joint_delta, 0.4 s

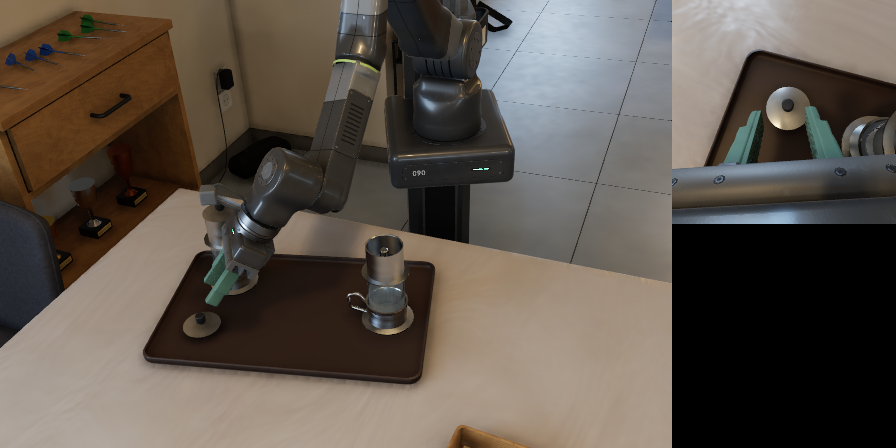R joints 26 57 77 -58 36 -81, 609 -428 86, 12 -61 -79, -98 -20 0, 40. Torso joints 413. Camera 1516 -164 822, -82 -6 -57, -1 100 -8

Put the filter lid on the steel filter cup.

R516525484470492525500
